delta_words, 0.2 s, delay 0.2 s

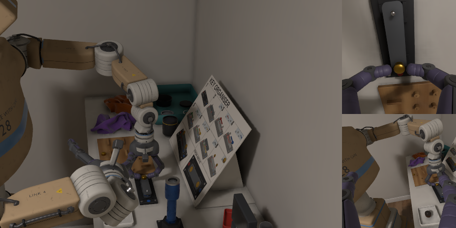R -146 584 982, -24 7 97, 92 33 20, 126, tips 0 -74 146, 0 74 147. L -61 872 1293, 0 100 1, -99 0 -13, 21, tips 0 19 130, 0 -18 130. Base. Camera 1716, 1 44 90, 100 -3 0

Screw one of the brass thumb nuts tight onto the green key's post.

R right 0 tipaway 0 L up 1 near 2 cw 1 close 10t500495500i500505500 B500500500
